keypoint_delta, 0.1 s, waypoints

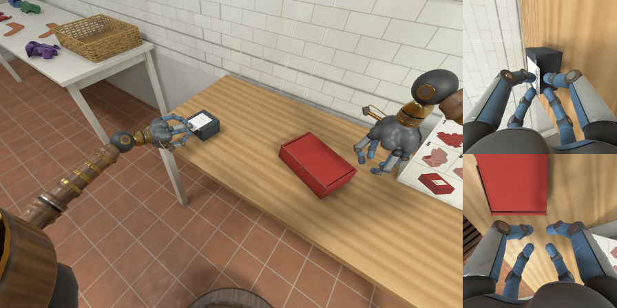R 480 558 446, 0 100 0, 97 0 -25, 44, tips 0 -32 179, 32 0 179, 0 32 179, -32 0 179. L -206 650 717, 68 35 64, 31 66 -68, 29, tips 0 24 179, 25 0 179, 0 -25 179, -26 0 179. Base. Camera 728, 0 76 65, 100 0 0

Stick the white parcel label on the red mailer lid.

R501499499504500500495500503t500500499i500500500m500500500r500500500 L509500509498495504502502496t500497498i496500498m500504498r504500498 B500500500
